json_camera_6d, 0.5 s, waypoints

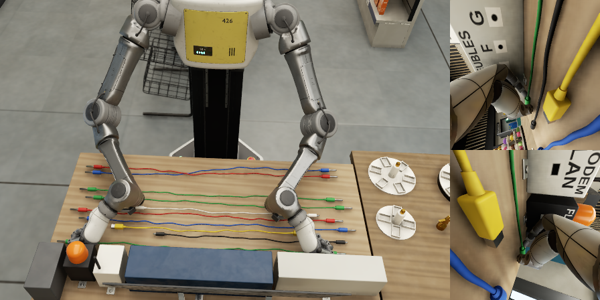R -485 293 1355, -84 33 42, -3 76 -65, 11, tips 15 31 135, 16 70 135, 7 47 80, -11 43 72. L 335 330 1351, 82 40 42, 4 -76 65, 11, tips 15 -31 134, 16 -70 136, 7 -47 80, -10 -43 71. Base. Camera 1246, 3 -65 -76
{"right": {"position": [-0.485, 0.293, 1.355], "rotation": [0.534, 0.558, 0.635, -0.029, 0.763, -0.646], "gripper": 0.011, "thumb": [0.015, 0.031, 0.135], "index": [0.016, 0.070, 0.135], "middle": [0.007, 0.047, 0.080], "ring": [-0.011, 0.043, 0.072]}, "left": {"position": [0.335, 0.330, 1.351], "rotation": [-0.577, 0.513, 0.635, 0.042, -0.758, 0.651], "gripper": 0.011, "thumb": [0.015, -0.031, 0.134], "index": [0.016, -0.070, 0.136], "middle": [0.007, -0.047, 0.080], "ring": [-0.010, -0.043, 0.071]}, "base": [0.000, 0.000, 0.000]}

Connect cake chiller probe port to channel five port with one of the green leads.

{"right": {"position": [-0.486, 0.294, 1.356], "rotation": [0.537, 0.556, 0.635, -0.029, 0.764, -0.644], "gripper": 0.000, "thumb": [0.017, 0.041, 0.134], "index": [0.017, 0.060, 0.135], "middle": [0.007, 0.047, 0.080], "ring": [-0.010, 0.043, 0.072]}, "left": {"position": [0.335, 0.331, 1.352], "rotation": [-0.579, 0.511, 0.635, 0.042, -0.760, 0.649], "gripper": 0.000, "thumb": [0.017, -0.040, 0.134], "index": [0.017, -0.060, 0.136], "middle": [0.006, -0.047, 0.080], "ring": [-0.010, -0.043, 0.071]}, "base": [0.000, 0.000, 0.001]}
